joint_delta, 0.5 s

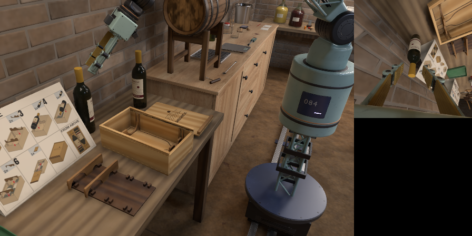R joints 59 46 91 69 11 -81, 635 -873 314, 48 -43 -77, 67 74 0, 70. Torso joints 241. Camera 1475 -87 730, -78 -36 -52, -44 90 3

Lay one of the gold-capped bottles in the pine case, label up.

R503562433506531456500
